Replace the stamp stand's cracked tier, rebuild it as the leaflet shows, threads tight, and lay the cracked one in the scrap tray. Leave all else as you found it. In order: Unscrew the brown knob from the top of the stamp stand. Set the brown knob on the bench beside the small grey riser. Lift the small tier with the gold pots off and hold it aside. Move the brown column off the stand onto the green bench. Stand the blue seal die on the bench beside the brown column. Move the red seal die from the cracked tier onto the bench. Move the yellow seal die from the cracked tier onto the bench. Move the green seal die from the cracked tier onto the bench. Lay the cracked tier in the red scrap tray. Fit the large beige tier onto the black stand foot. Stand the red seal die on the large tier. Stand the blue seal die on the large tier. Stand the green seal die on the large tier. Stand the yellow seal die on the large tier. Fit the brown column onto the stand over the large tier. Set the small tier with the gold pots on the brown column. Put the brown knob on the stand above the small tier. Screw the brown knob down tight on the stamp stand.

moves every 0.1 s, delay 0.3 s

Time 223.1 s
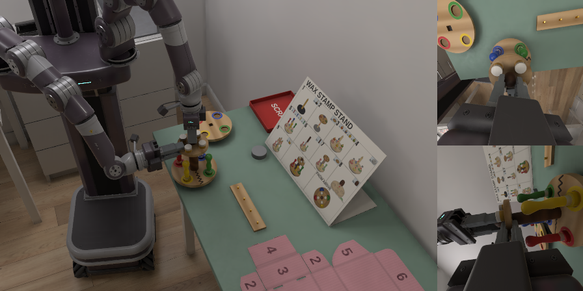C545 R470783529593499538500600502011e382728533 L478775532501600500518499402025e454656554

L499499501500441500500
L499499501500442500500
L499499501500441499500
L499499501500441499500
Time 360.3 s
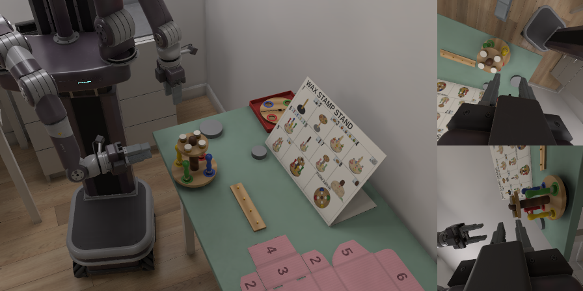C545 R444776519593499536500600502025e371712520 L464744546501600499447501585042e430634578

hold
hold
hold
hold
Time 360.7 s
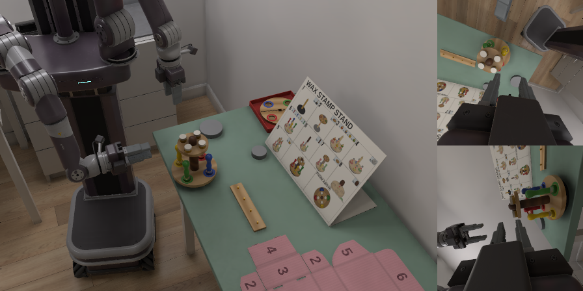C545 R444776519593499536500600502025e371712520 L464744546501600499447501585042e430634578

done
